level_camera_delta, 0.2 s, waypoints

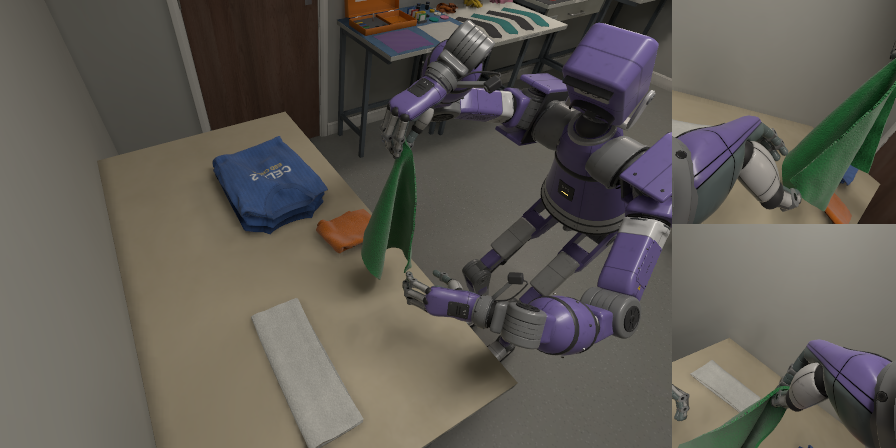R 131 449 623, -21 97 -14, -80 -25 -54, 0, tips 19 37 126, 19 53 126, 4 48 126, -12 47 122. L 209 705 506, -26 42 87, 96 10 25, 51, tips 15 -14 124, 21 -80 126, 4 -80 126, -12 -80 122. Base. Camera 1697, 1 73 69, 100 -2 0

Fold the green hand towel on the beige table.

R500500500500500500500t499529488i500486494m501493496 L495506510508498494498t500499500i500499500m500500500r500500500 B500500500
